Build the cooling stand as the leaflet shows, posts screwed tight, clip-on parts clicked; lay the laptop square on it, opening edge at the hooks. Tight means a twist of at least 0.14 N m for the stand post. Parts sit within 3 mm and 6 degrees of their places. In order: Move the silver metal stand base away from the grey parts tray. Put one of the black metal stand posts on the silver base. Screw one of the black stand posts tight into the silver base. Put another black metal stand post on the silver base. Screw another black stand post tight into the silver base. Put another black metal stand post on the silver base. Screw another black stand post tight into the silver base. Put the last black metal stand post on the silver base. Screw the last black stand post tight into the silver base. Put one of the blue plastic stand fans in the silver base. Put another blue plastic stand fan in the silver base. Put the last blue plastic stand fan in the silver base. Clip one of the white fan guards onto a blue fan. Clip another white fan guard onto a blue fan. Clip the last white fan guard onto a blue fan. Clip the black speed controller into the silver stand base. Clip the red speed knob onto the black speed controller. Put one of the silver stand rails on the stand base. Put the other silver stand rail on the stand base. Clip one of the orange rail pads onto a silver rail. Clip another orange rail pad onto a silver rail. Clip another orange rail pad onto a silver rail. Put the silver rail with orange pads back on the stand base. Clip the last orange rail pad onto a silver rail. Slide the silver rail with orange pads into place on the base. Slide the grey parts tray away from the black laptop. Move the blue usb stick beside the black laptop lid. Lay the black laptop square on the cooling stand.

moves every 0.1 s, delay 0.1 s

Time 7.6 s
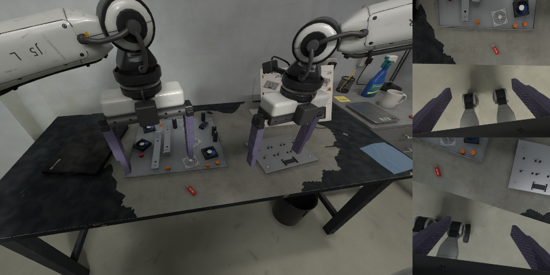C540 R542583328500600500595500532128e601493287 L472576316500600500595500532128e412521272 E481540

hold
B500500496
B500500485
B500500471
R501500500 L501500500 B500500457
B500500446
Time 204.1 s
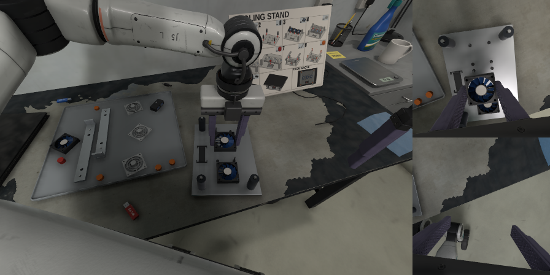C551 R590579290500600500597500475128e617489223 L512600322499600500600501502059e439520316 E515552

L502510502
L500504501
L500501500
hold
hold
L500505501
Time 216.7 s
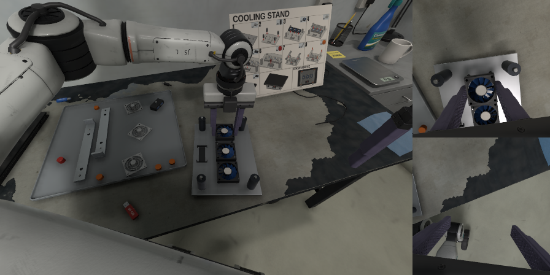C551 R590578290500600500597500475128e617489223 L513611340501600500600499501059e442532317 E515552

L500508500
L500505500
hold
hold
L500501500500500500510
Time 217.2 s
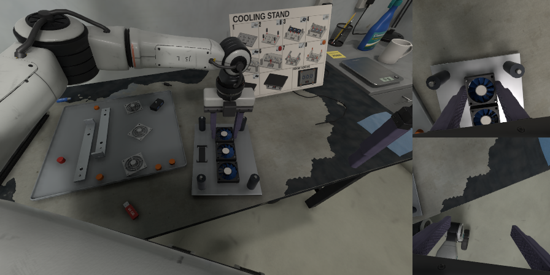C551 R590578290500600500597500475128e617489223 L513613340501600501600499501059e442533318 E515552

hold
hold
hold
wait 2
L499492500
L497479499500501500500
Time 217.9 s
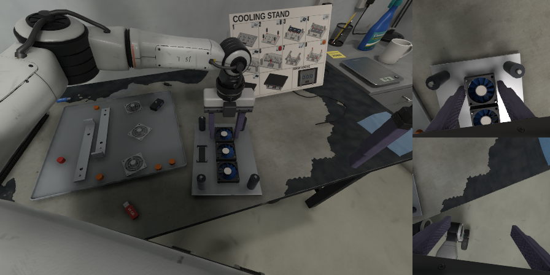C551 R590578290500600500597500475128e617489223 L513613340501600500600499501069e442532317 E515552

L487472495500502500500
L471474489499504500500
L458481486499505500500
L453491483500505501500
L450499482500505501500
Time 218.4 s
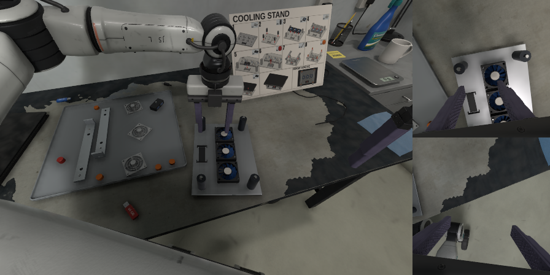C551 R590578290500600500597500475128e617489223 L499601335501600501600499495069e423526315 E515552

L449501482499506501500
L449500482499506501500e451497481
L450500482499506501500
L450501481499506501500
L449501482499505501500
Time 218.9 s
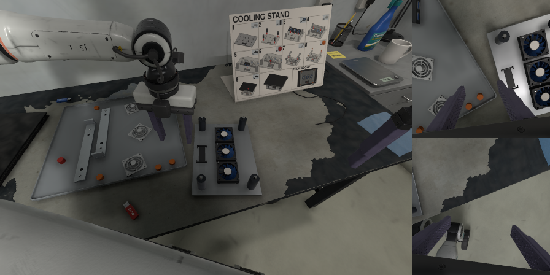C551 R590579290500600500597500475128e617489223 L471601325501600501599500484069e395526304 E515552

L449500482499505501500
L450500482499504501500
L459504485499503501500
L473509491499502501500
L486510495
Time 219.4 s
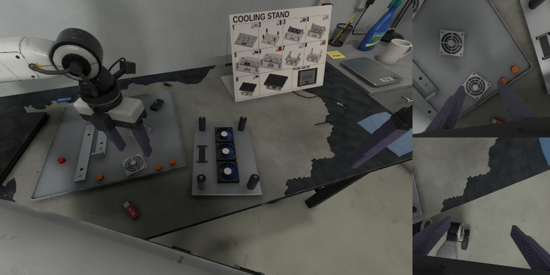C551 R590579290500600500597500475128e617489223 L446602316501600500597500476069e376531285 E515552

L495505498500501501500
L499501500
hold
hold
L500500500500500500460
hold
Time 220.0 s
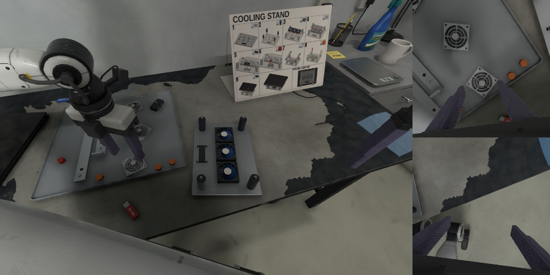C551 R590579290500600500597500475128e617489223 L443604315500600500597500475069e375531284 E515552

hold
hold
hold
hold
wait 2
L500507500
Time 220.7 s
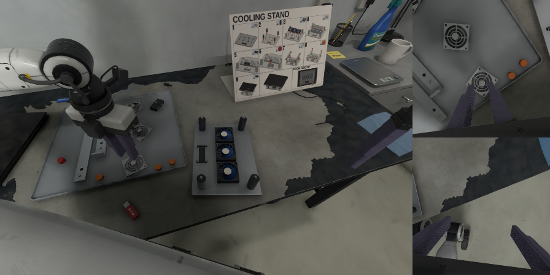C551 R590579290500600500597500475128e617489223 L443604315500600500597500475029e375531284 E515552

L501518499499499500500
L501524499
L500523499
L500517499
hold
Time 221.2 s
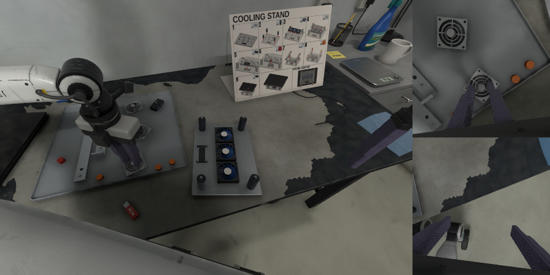C551 R590579290500600500597500475128e617489223 L444614314500600499597500476029e376534285 E515552

L500501500
hold
hold
L500500500500500500471
hold
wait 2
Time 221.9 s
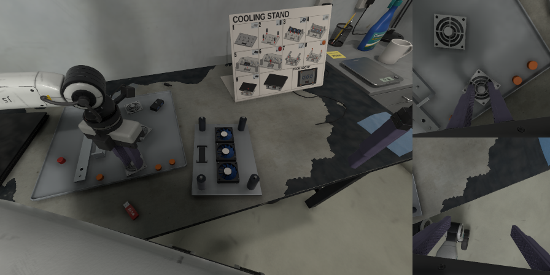C551 R590579290500600500597500475128e617489223 L444615314500600499597500476023e376534285 E515552

hold
hold
L501493500e499495499
L502482500500502500500e499492499
L506470499500504500500e502490502
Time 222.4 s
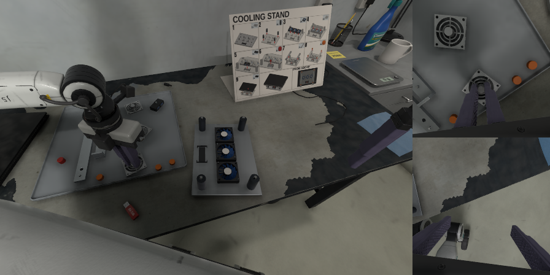C551 R590579290500600500597500475128e617489223 L444613314500600500597500476014e376533285 E515552

L513461498500505500500e506488507
L522462497499507500500e514485516
L533470496499509500500
L542480494500509500500
L546490493500510500500
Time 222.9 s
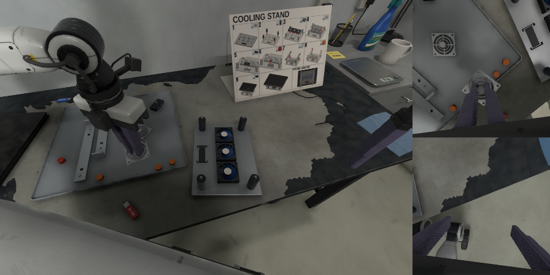C551 R590579290500600500597500475128e617489223 L456595313500600500593500463014e386525296 E515552

L548496493500511500500
L548499493500511500500e544490528
L548500493500511499500e545490523
L548500494500510499500
L548500494500510499500
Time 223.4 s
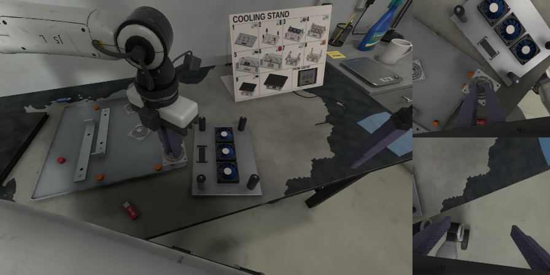C551 R590579290500600500597500475128e617489223 L483593309499600500583501444014e412520311 E515552

L549500493500509499500
L547503493500508499500
L545506493500508499500
L535511495500506499500
L518515498500504499500e517506502
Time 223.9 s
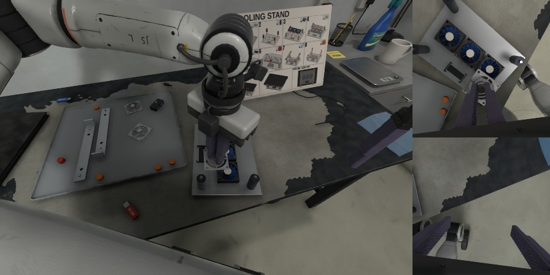C551 R590579290500600500597500475128e617489223 L509595305498600499573501432014e437521316 E515552

L506517500e506505501
L502515501
L502511502
hold
hold
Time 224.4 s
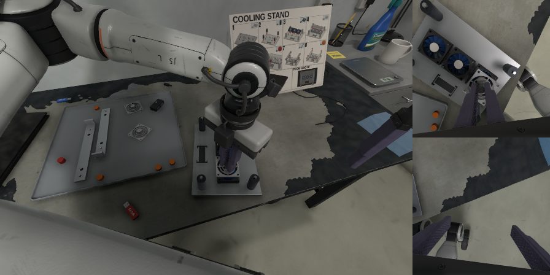C551 R590579290500600500597500475128e617489223 L512603305499600499571500430014e439524317 E515552

hold
L500505500
L501510501
L502511502
L502509501
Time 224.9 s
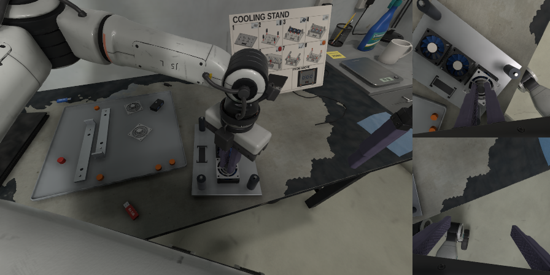C551 R590579290500600500597500475128e617489223 L513605306499600499571500430014e440526317 E515552

L501506500
hold
hold
hold
L500500501
L501501501
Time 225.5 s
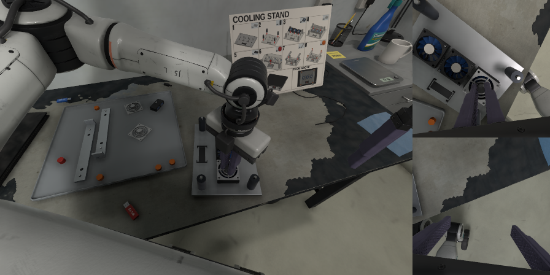C551 R590579290500600500597500475128e617489223 L513607306499600499571500430014e440527317 E515552

L501505500
L500508500
L500509500
L500509500
L500513500500500500500
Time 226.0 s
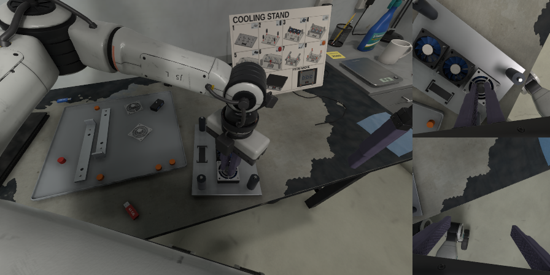C551 R590579290500600500597500475128e617489224 L513610306499600500571500430014e441528318 E515552

L500516500
L500516500
hold
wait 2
L500511500
L500507500
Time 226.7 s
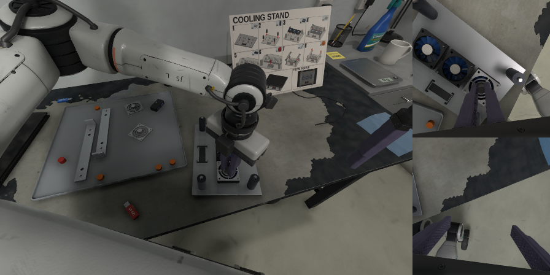C551 R590579290500600500597500475128e617489224 L513610306499600500571500430014e441528318 E515552

L500502500
L500499500
L500498500
hold
hold
L500498500500500500515
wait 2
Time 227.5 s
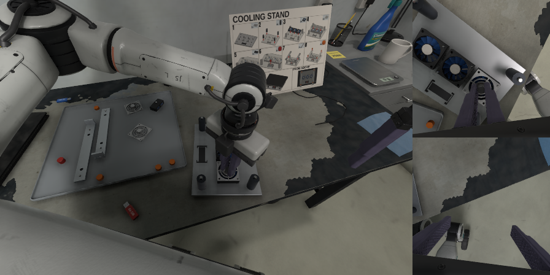C551 R590579290500600500597500475128e617489223 L513610306500600500571500430014e441528317 E515552

hold
hold
hold
L498494501
L495483503500498500500
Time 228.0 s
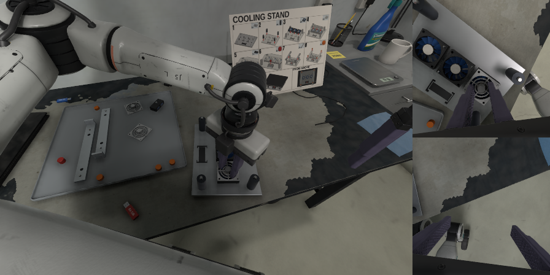C551 R590579290500600500597500475128e617489223 L513609306499600500571500430029e440527317 E515552

L484480509500496500500
L469486517500494501500
L459494522499493500500
L456499524500491500500
L456500525500490501500e457498490
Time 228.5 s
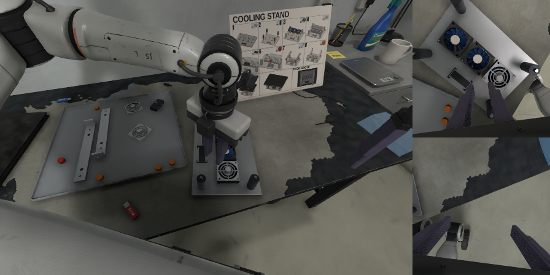C551 R590579290500600500597500475128e617489223 L498602314500600500578500438029e421525315 E515552

L457500525500490501500e461498488
L456500525500489500500e463501486
L456500525500489500500
L456500525500489501500
L456501524500489501500
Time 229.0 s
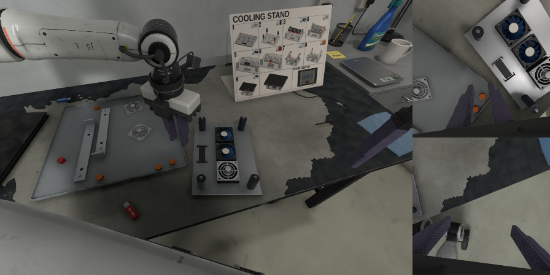C551 R590579290500600500597500475128e617489223 L474601328500600499589499455029e400526307 E515552

L456501524501490500500
L456500525501490501500
L457500525500491501500
L458500524500492500500e482500485
L465503519501494500500
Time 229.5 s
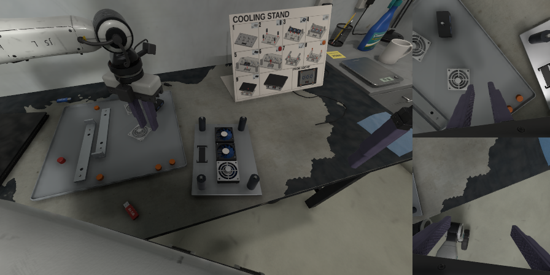C551 R590579290500600500597500475128e617489223 L449602342500600499596500473029e387528297 E515552

L478508512501496501500
L489510506
L496505503
hold
L501499500500500500500
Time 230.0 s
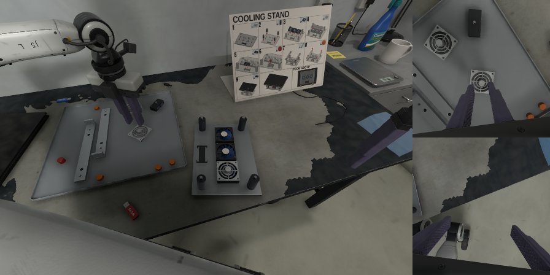C551 R590579290500600500597500475128e617489223 L440605347500600500598500478029e385529296 E515552

hold
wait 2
L500512499
L500524499
L500526499
L501521500
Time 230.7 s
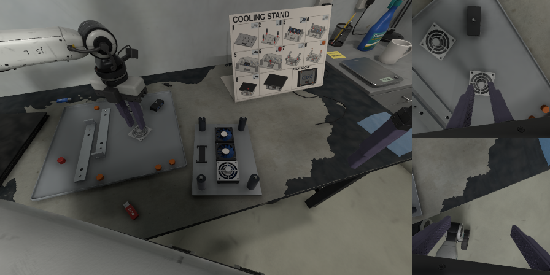C551 R590579290500600500597500475128e617489223 L440611346500600500598500478029e386532296 E515552

L500512500
hold
hold
L500500500
L500500500500500500471
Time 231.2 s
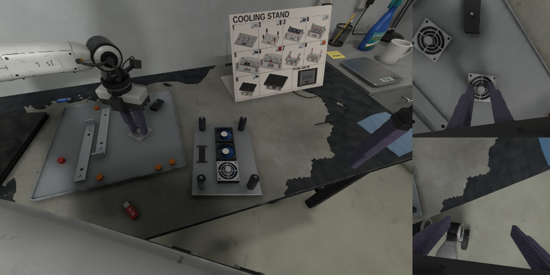C551 R590579290500600500597500475128e617489223 L440615346500600500598500478029e386533297 E515552

hold
hold
hold
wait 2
L501498500
L501487500500499500500
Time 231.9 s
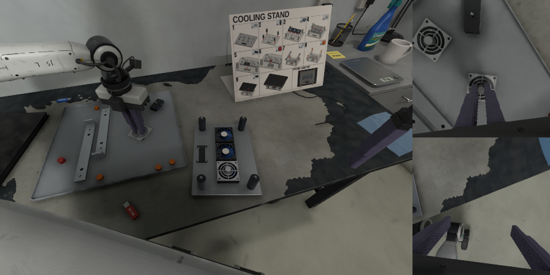C551 R590579290500600500597500475128e617489223 L440615346500600500598500478013e386533297 E515552

L504474499500497500500
L512465496500495500500
L522463492500494500500
L533471488500493500500e515485511
L541482485499492500500e522486516
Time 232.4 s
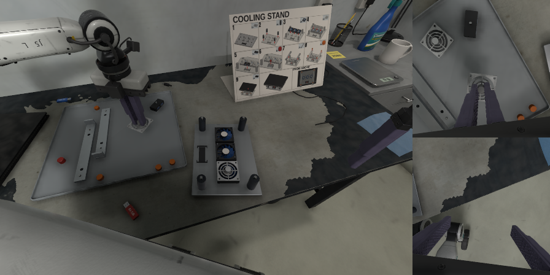C551 R590579290500600500597500475128e617489223 L448600344500600501599500486013e389527299 E515552

L545492484499492500500e526491518
L547498484500491500500
L548500484500490500500
L548500484500490499500
L547501484500491499500
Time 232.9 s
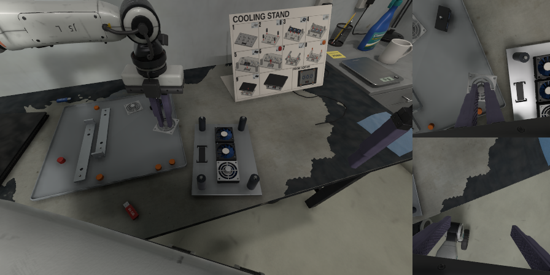C551 R590579290500600500597500475128e617489223 L474596335499600500600501504013e406523309 E515552

L547500484500491499500e538495514
L548500484500491499500e540494512
L547500483500492499500e542497510
L546500484500493499500e542498507
L543501485500494499500e539497504
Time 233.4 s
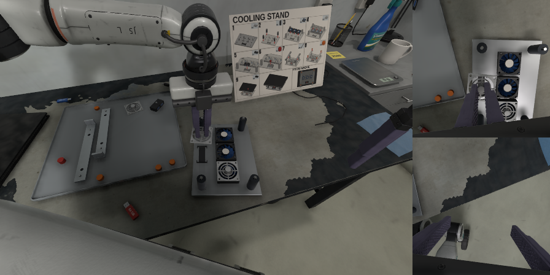C551 R590579290500600500597500475128e617489223 L500597326499600500598501521013e429521316 E515552

L531506489500496499500e530503503
L517511494500498500500e516506502
L508513499500499499500
L503513501
L501508501
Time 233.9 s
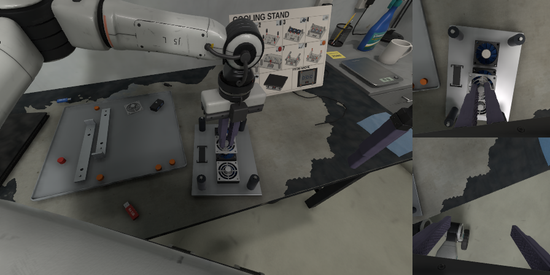C551 R590579290500600500597500475128e617489223 L512601322500600500596500526013e438523317 E515552

hold
hold
L500504501
L501509502
L501511502499500500500
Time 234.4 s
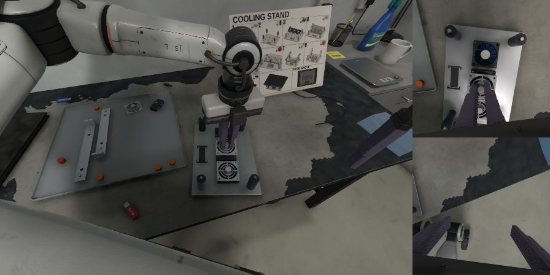C551 R590579290500600500597500475128e617489223 L513604323500600500597500526013e439525317 E515552

L501510501
L501506500
hold
hold
L499504500
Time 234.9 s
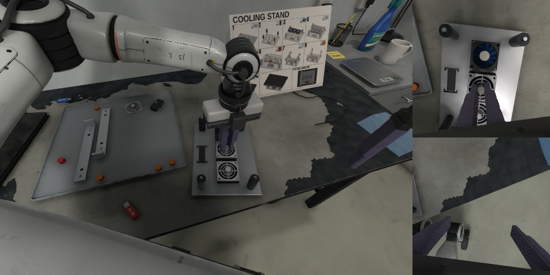C551 R590579290500600500597500475128e617489223 L513607323500600499597500526013e439527317 E515552

L500508501
L500510501
L500510500
L499513500
L499516500
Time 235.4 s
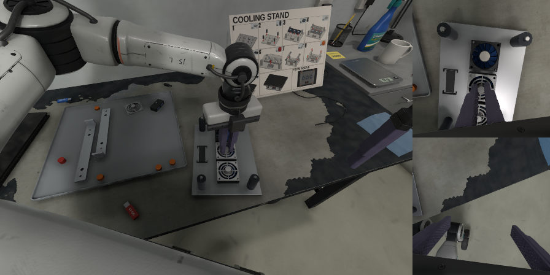C551 R590579290500600500597500475128e617489224 L513610323500600500597500526013e440528318 E515552

L499516500
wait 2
L499511500
L499507500
L499503500
L499499500
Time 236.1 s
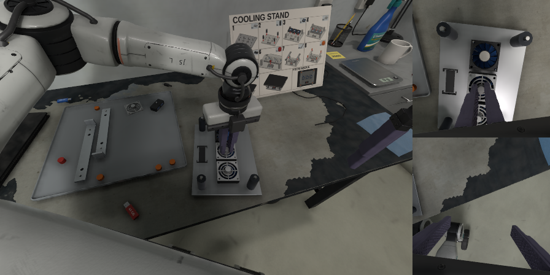C551 R590579290500600500597500475128e617489223 L513610323500600499597500526013e439528317 E515552

L499498500
hold
hold
L500498500500500501516
hold
hold
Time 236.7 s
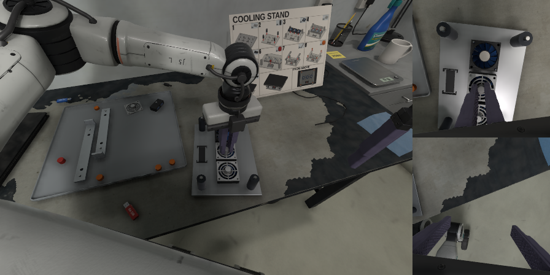C551 R590579290500600500597500475128e617489223 L513610323500600499597500526013e440528317 E515552

hold
hold
hold
L499493501
L497481502
L488475508
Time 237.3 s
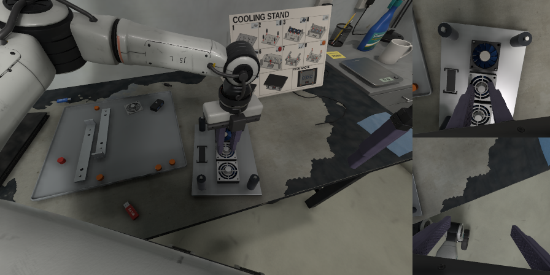C551 R590579290500600500597500475128e617489223 L513607323499600499597501526029e439526317 E515552

L474478516
L464486523
L459494526e466496495
L458499527
L457500527
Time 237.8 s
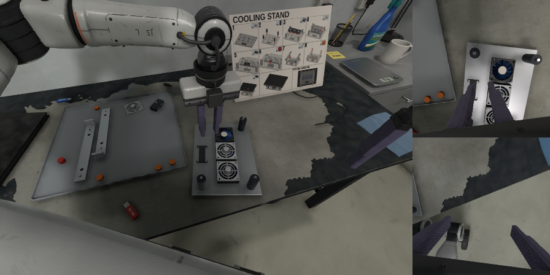C551 R590579290500600500597500475128e617489223 L495598334500600499597500526029e422523315 E515552

L457501528
L457501528
L457500527
L457500527501499500500
L458500527
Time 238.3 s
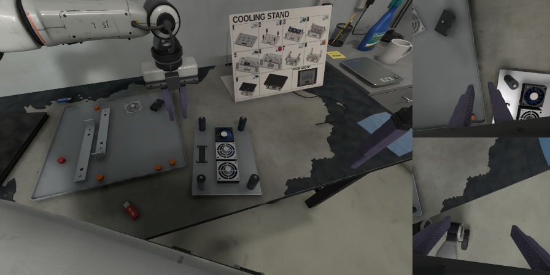C551 R590579290500600500597500475128e617489223 L471598349500600499597500526029e406525310 E515552

L458500528e486499493
L458500528
L458499527
L457500527
L457500528
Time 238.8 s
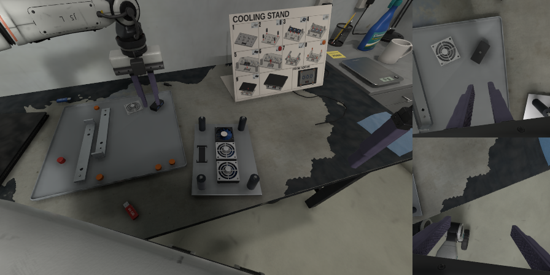C551 R590579290500600500597500475128e617489223 L447598365501600499596500527029e400526306 E515552

L458502527
L460505526
L469511520
L483516511
L494515505
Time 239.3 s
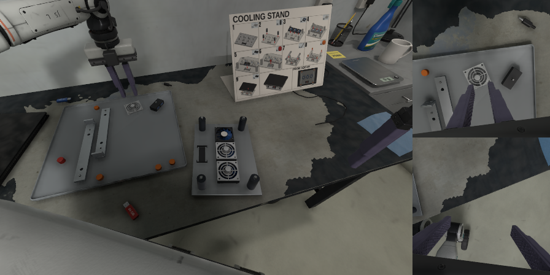C551 R590579290500600500597500475128e617489223 L427601377501600499596500527029e401530307 E515552

hold
hold
hold
hold
L500512499
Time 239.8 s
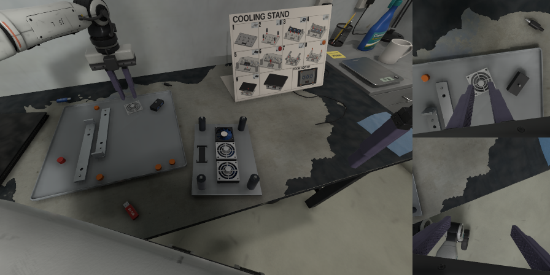C551 R590579290500600500597500475128e617489223 L426604378500600500596500527029e401531308 E515552

L500524499
L499526499
L500521500
L500512500501500500500
L500504500
